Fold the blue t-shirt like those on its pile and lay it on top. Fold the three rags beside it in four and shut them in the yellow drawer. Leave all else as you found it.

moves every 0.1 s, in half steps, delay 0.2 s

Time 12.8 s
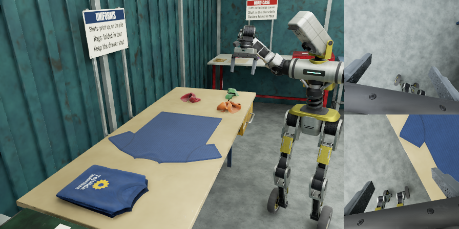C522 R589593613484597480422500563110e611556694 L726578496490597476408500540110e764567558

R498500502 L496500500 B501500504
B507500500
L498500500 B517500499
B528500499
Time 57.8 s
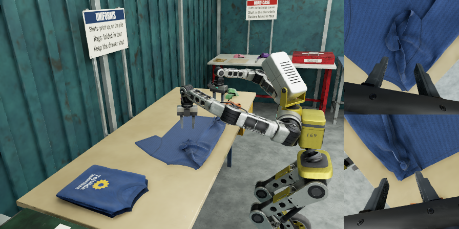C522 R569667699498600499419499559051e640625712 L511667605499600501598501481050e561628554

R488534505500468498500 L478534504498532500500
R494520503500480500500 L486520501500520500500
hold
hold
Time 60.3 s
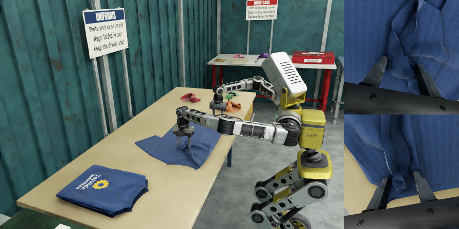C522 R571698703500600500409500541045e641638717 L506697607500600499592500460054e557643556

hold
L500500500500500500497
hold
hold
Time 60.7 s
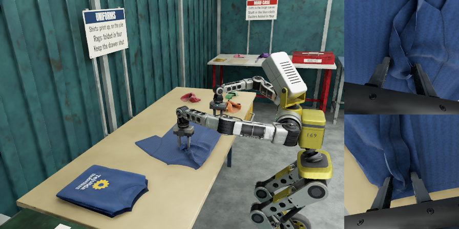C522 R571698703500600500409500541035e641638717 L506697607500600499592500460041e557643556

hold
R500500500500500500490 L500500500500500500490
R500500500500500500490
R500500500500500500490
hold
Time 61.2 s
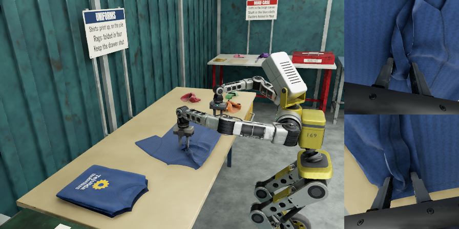C522 R571698703500600500409500541025e641638717 L506697607500600500592500460031e557643556

R500500500500500500492 L500500500500500500490
hold
hold
hold
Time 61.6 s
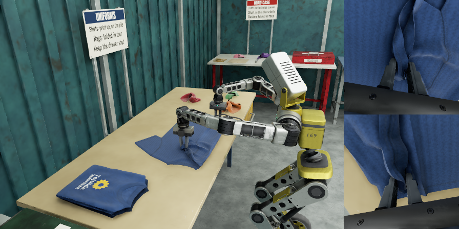C522 R570698703500600500409500541017e641638717 L506697607500600500592500460021e557643556

R500500500500500500491 L500500500500500500490
hold
R500500500500500500503 L500500500500500500497
hold
R500500500500500500495 L500500500500500500495
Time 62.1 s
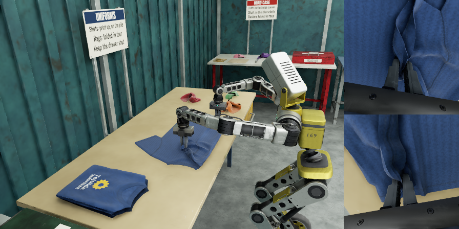C522 R570698703500600500409500541009e641638717 L506697607499600500592500460007e557643556

R500500500500500500495
R500500500500500500495
hold
hold
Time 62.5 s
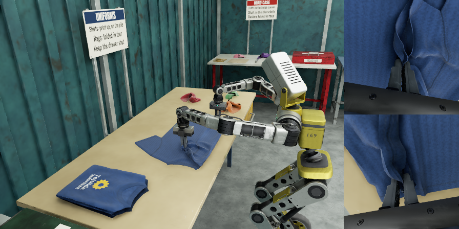C522 R570697703500600500409500541004e641638717 L506697607499600500592500460004e557643556

hold
hold
R500500500500500500490
hold
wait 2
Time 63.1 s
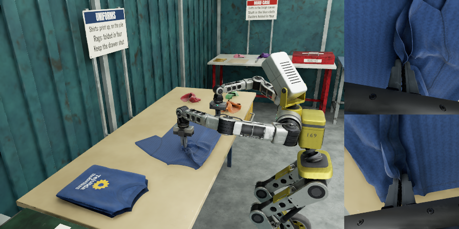C522 R570697703500600500409500541003e641638717 L506697607499600500592500460004e557643556

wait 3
R502480500 L512480495
R504460502 L521462490
R504450504 L525450485
R502450504e503476494 L525452485e505468473
R502452504 L525454487
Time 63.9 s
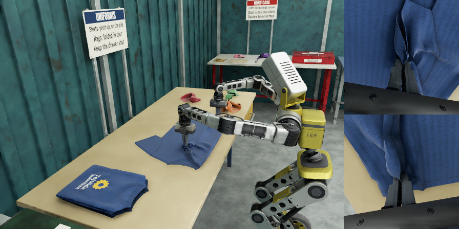C522 R571691703500600500409500541003e642636717 L509690605499600500592501460004e557639551

R502450504 L527454485500500498500
R502452504 L525454487
R504452504 L525452487
R504452504 L525452487
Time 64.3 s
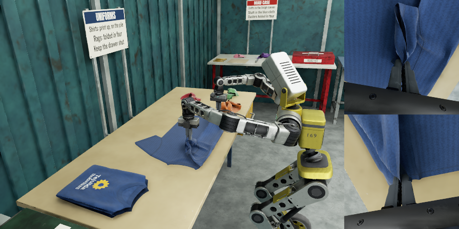C522 R572680704500600500409500541003e643631716 L514680602500600500592500460004e559633546

R504452502 L525454485
R508458499 L529460485e512476475
R512462497 L535466484e513478471
R516466496 L539468484e511482471
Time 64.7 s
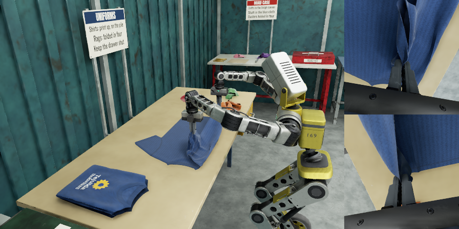C522 R573670704500600500409500541003e643628715 L520670599500600500592500460004e561629541

R516466496 L539468484e511486471
R516466496 L539466484e511486473
R516466496 L539468484e514486475
R516466494 L539468484
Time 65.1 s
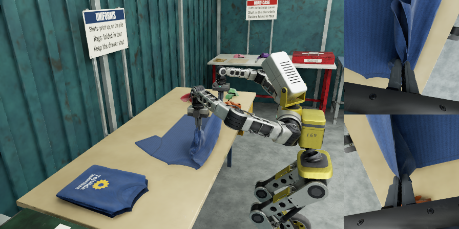C522 R576662703500600500409500541003e645625715 L529663595500600500592500460004e563625535

R516464494e512482495 L539468484
R516464496e512480495 L536468482
R516468496 L535470484
R510482497 L521482490
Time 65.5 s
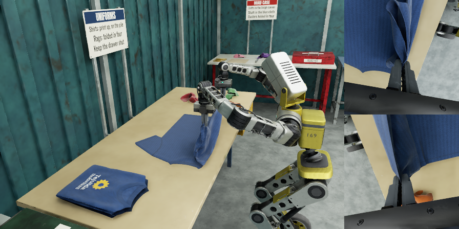C522 R580655702500600500409500541003e648622714 L537656592500600500592500460004e566622529

R502494500 L508494497
hold
hold
L500500500
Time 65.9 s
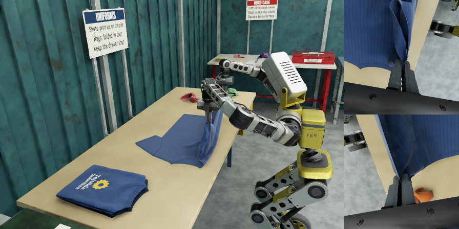C522 R581652702500600500409500541003e648621713 L540654590500600500592500460004e567621528

hold
hold
R516512494 L515504492500500496500
R529522487 L531506487499500494500
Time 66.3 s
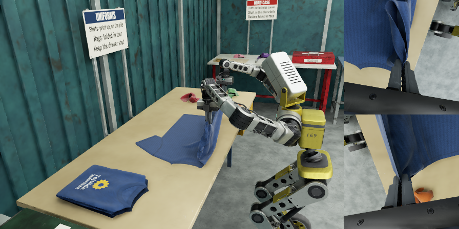C522 R581653702500600500409500541003e648621713 L540654590500600500592500460004e567621528

R535526486500498500500 L539508484497500494500
R535526486 L538508482497500492500
R535528486 L538510482497500492500
R535528484500500500500 L539508484497500492500e508500481
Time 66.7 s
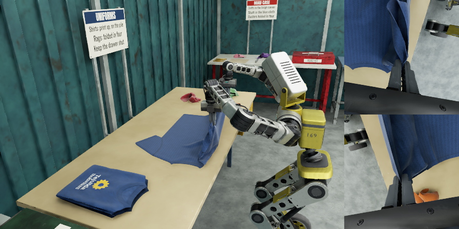C522 R587658699500600500408500540003e654624717 L547656587505600498591495460004e568623524

R533528485 L539508484497500492500
R533528487 L539508484497500492500
R535526486 L538510482497500492500
R535528486e527510507 L539510484497502492500
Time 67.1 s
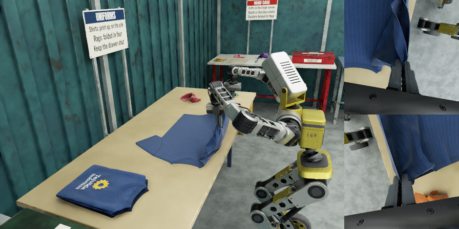C522 R595664696500600500408500540003e660628720 L555658584510599496591490460004e570623519

R535532484 L535516484495502492500
R537534484 L533522487495500492500
R537536484 L531526487497500492500
R537536484 L531524487497500492500
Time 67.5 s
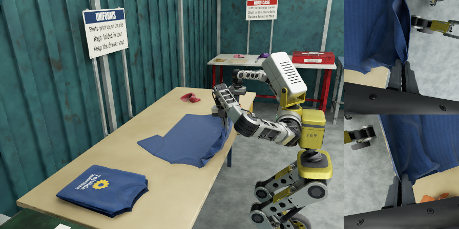C522 R602671693500600500408500540003e667631722 L563661580515599493590484460004e570625516

R537538484 L531524485497500492500
R539538484 L533526485495500492500e507506485
R539536484 L533526487495500490500
R535534486 L529524489497500492500
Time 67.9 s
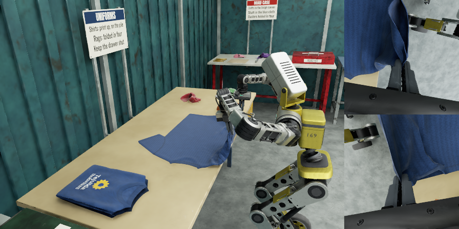C522 R610679689500600500408500540003e673636724 L570667577520598491589478460004e571628512

R521522492 L517516492
L508504495500500498500
hold
hold
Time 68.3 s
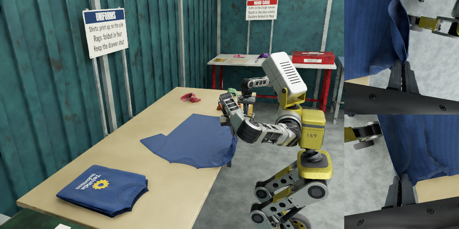C522 R615684687500600500408500540003e676639724 L574670575523597490588475461004e572629511

hold
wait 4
R492504503 L481502508503500508500
R486508505 L461502516506500518500
R484512506 L454502521508500521500
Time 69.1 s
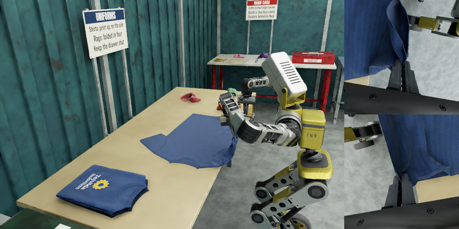C522 R615684688500600500408500540003e676639724 L573670576521597491589477460004e572629511

R484512506 L454500521510500521500
R482510506 L454500521510500521500
R482508506 L454500521510500521500e502492502
R484510506 L456500518508500521500
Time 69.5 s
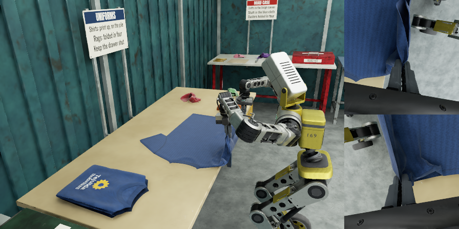C522 R611686689500600500408500540003e673639725 L563670580506600497591493459004e571629512

R484510506 L457498516508500521500
L473500511505500514500
R496502502
hold
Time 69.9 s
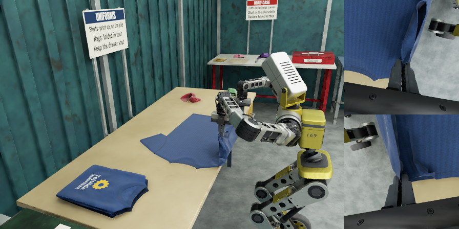C522 R608688690500600500408500540003e671639725 L554670584493600503591508459004e571628512

R500500500
hold
hold
hold
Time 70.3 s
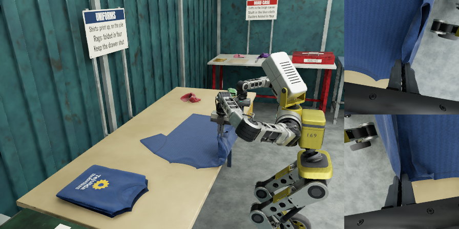C522 R608688690500600500408500540003e671639725 L554670584493600503591508459004e571628512

hold
hold
hold
hold
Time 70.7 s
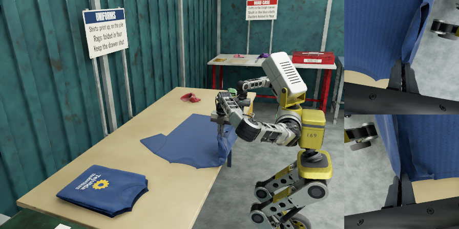C522 R608688690500600500408500540003e671639725 L554670584493600503591508459004e571628512

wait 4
R494502503498500496500e496490498 L485510508
R490504505497500494500 L471520515500498498500
R487506507497500492500 L464524520500498496500
R488506505497500490500 L464522520500500496500
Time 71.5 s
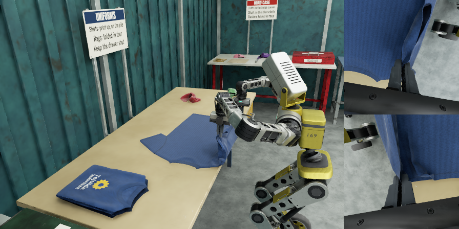C522 R607689691502600499408503540003e670637724 L551672585494600503591507460004e570629514

R488506505495500490500 L466522517
R489506507495500492500 L466524517498500498500
R489506507497500492500 L466524517498500496500
R486504505497500492500 L466522517
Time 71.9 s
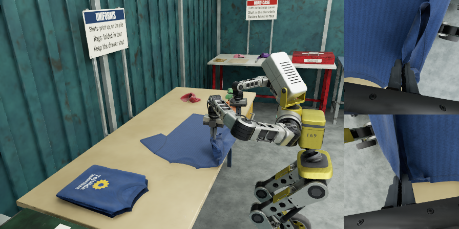C522 R605690692509600496409510540003e666637724 L544677589496600502591504460004e566631520

R486504505497500492500 L466522517500500496500
R489506507495500492500 L466522517498500496500e487502531
R491508507495500490500 L469522515497500494500
R490506505497500490500 L473520513497500492500
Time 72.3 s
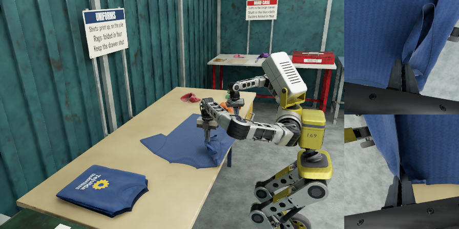C522 R602691693515599493410516540003e661636723 L536682593500600500592500460004e563632526

R490506505497500490500 L475522513497500490500
R491508507495500492500 L475520513495500490500
R491508507495500492500 L475520513495500490500
R490506505497500490500 L475520513495500490500
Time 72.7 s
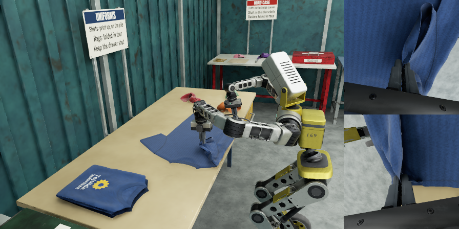C522 R600693695521597490411523539003e657636722 L531687596507600497591493460004e560635534

R488506505497500490500 L475520513495500490500
R488508505497500492500 L477522512497500490500
R490508505495500492500 L477520512497500490500
R492506505495500492500 L477518510495500492500
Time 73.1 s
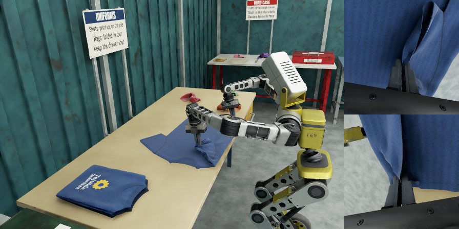C522 R597694696527595488413530539003e652637721 L525691599515599494590484460004e558638542

R494504505497500494500 L485512508
L494504503500500498500
hold
hold
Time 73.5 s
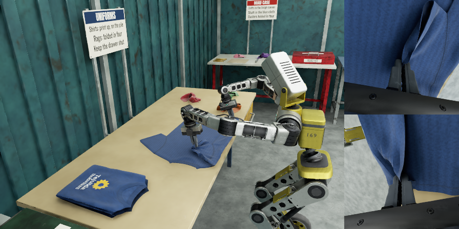C522 R596695697531594486414534538003e649637720 L522694600518598492590480461004e557640548

hold
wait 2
R500502502 L490504503500500502500
R500502504 L479506506501500506500
R499504506 L475508509503500508500
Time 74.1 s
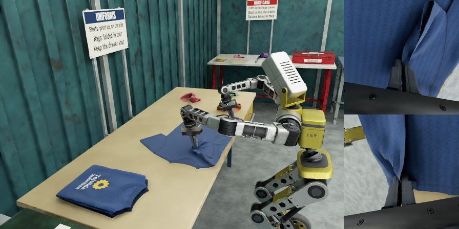C522 R596695697531594486414534538003e649637720 L522694600518598493590480461004e557640549

R499504506 L475506509503500510500
R498504504 L475506509503500510500
R500504504 L473506511503500508500
R498506504 L473508511503502508500e500498520
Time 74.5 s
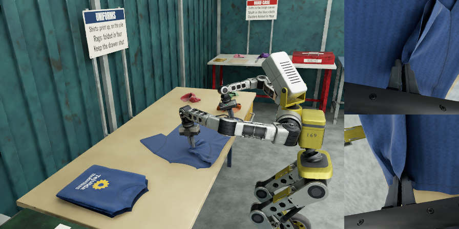C522 R596696698531594486414534538003e649638721 L517695602512599494591486460004e557641551

R499508506 L471510511503500508500
R497508506 L471508509503500508500
R496506504 L473508509503500506500
R498504502502500498500 L482506506
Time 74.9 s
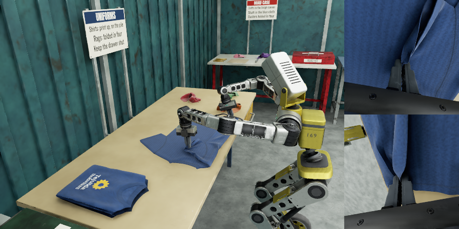C522 R596697699531594486414534538003e649639721 L511697604507600496591492460004e557642555

L494504503500500502500
R500500500500500500500 L498500500
hold
hold
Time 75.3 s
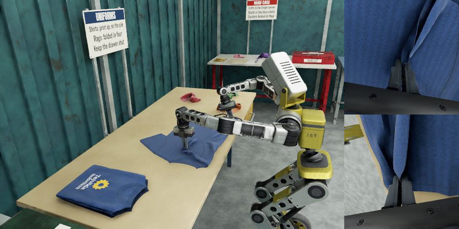C522 R595698699532594487414534538003e648639720 L508698606505600497591494460004e557643557

hold
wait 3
R498502502503500506510 L498502500502500502510
R496502502505500512500 L494502503502500504500
R494500503505500514500 L494500503502500504500
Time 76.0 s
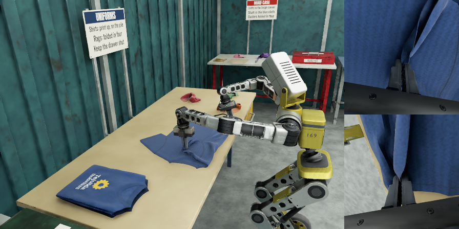C522 R595698699530595487414532539013e649639721 L507698606504600498591495460014e557643557

R494500503506500516506 L494500503502500504506
R494500503506500516500e520492504 L494500503502500504500
R494500503505500514503 L494500503503500506503
R488500505505500512500 L488500505503500508500
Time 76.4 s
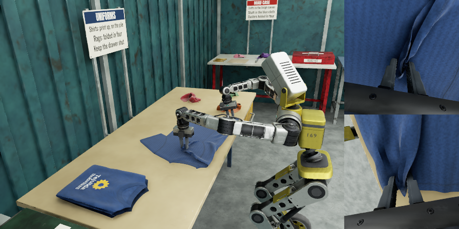C522 R594698700519598491411521540019e653638722 L506698606502600500592498460020e557643556

R483500508505500512500 L482500506503500510500
R479500510505500512500 L483500510505500510500
R479500510505500510505 L483500508505500510505
R479500508505500510500 L481500508505500512500
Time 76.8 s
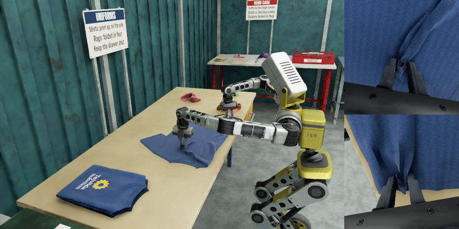C522 R591698701510599495409511540022e655638722 L503698608495600502591505460023e557643555

R479500508505500512500 L481500508505500512500
R479500508505500512500 L483500508505500512500
R481500510505500510500 L483500508505500510500
R486500505 L488500505503500506500
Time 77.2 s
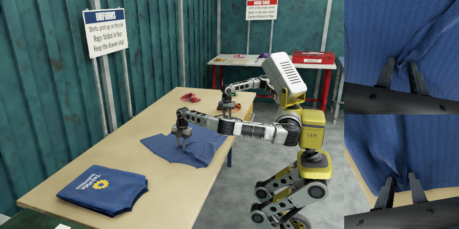C522 R586698703503600499409503541027e654638722 L499698609487599506591515460028e557643554

R494500503500500502503 L496500502500500502503
hold
hold
hold
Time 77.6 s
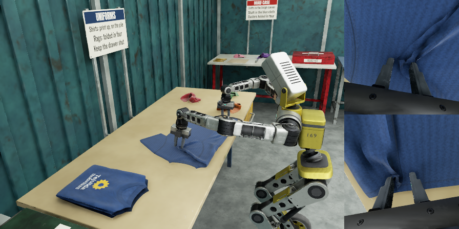C522 R584698704500600500409500541030e654638722 L498698610484599507590517460031e557643554

hold
R500474504 L499474494
R501446508500500500505 L501446490498500498505
R499434508 L501432488498500496500
R499436508e501474494 L503434488497502494500e511466511
R499436512e503472492 L509436471497500494500
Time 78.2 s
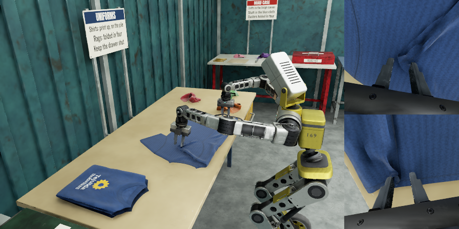C522 R584690705500600500409500541036e655636722 L498690608485599506590516460036e558639555

R503434512 L517434452498500496500
R503434512 L523436443497500494500
R503434512 L523434443
R503434514 L523434443499500494500
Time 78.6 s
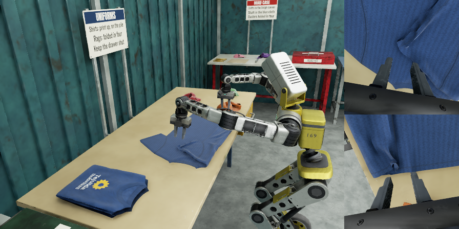C522 R585676708500600500409500541035e655630720 L500676601489599505591512460036e559632549

R505434512 L523434443497500494500
R503434512e497472488 L523436443497500494500
R503436514e497470486 L523436443497500494500
R503436512e494472484 L523434443497500494500
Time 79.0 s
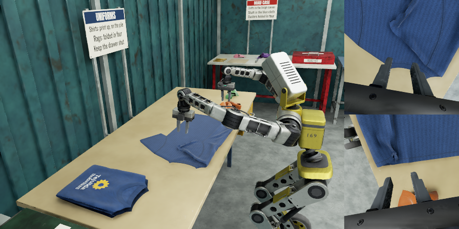C522 R585662710500600500409500541035e654626718 L505662589492600503591508459036e562626540

R503436512e494468480 L521434444497500494500
R503434514e495458474 L523434443497500494500
R505434514e497454470 L523436443
R503434514e493462473 L523436443498500496500e525460491
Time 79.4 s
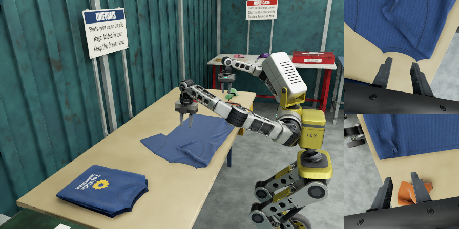C522 R586648713500600500409500541035e653618714 L510647576496600502591504459036e566620535

R503440512e487472475 L519440448497500494500e534446501
R503464508 L513460469498500496500e525460506
hold
R498500500
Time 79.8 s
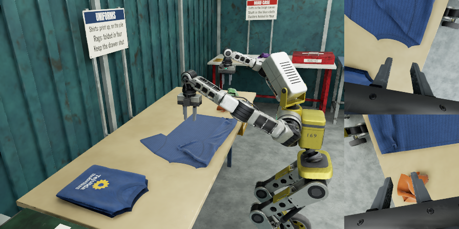C522 R587634716500600500409500541035e651612709 L514634565500600501591501459036e571612534

hold
B501500500
B507500495
B520500486
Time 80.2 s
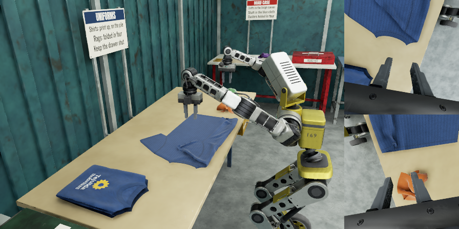C522 R587634716500600500409500541035e651612708 L514634564500600500591500459036e571612534

B535499475
R496504504 B547499467
L498502504 B555498461
B560498458
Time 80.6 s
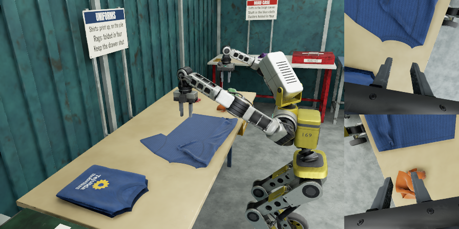C522 R584634724500600500411500545035e646612714 L504634576500600500589500454036e555612546

R502500502 L498500502 B560497457
B557498459
R502500500 B550498464
B540499471
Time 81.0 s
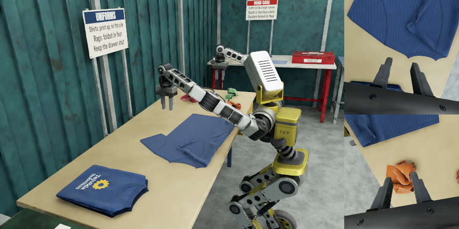C522 R578634744500600500417500556035e639612727 L479634608500600500583500444036e527612572

B528499480
B513500491
R500498496 L504498496
hold
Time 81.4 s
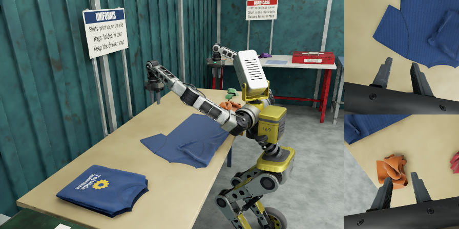C522 R575634757500600500422500563035e635612734 L466634629500600500578500437036e514612586

hold
hold
hold
hold
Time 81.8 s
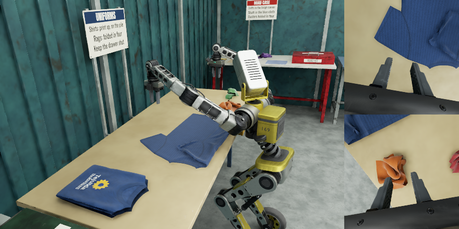C522 R575634756500600500422500562035e635612733 L467634628500600500578500437036e514612585

R481522490500498500500 L490522505500498500500
R462546480500494500500 L481546510500494500500
R451556477500494500500 L475558513500494500500
R453554476500494500500 L477556512500494500500
